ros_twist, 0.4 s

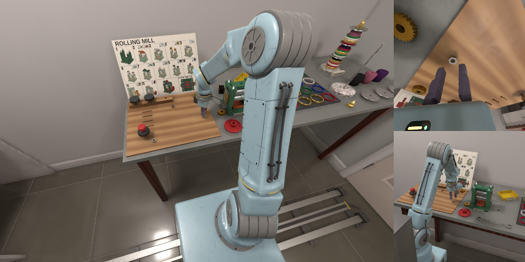R 512 6 52, 0 0 -100, -83 56 0, 27. Base. Camera 14 166 557, 61 -16 -78, -25 -97 0

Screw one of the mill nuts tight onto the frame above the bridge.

twist: {linear: {x: 0.004, y: -0.004, z: -0.051}, angular: {x: -0.01, y: -0.02, z: 0.00}}
gripper: {position: 0.027}
cmd_vel: {linear: {x: 0.000, y: 0.000}, angular: {z: 0.000}}
